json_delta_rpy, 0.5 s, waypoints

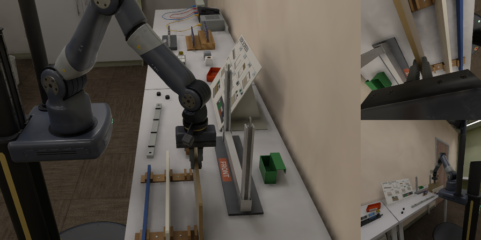R 468 -227 148, 0 0 -100, -100 0 0, 9. Base. Camera 425 -1127 801, 0 87 -49, 100 -2 -4

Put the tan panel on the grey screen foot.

{"arm": {"position": {"x": 12.3, "y": 18.8, "z": 104.6}, "rotation": {"roll": -0.1, "pitch": -0.2, "yaw": -30.4}, "grip": 0.00}, "base": {"forward": -0.1, "left": -0.2, "turn_left": 0.0}}
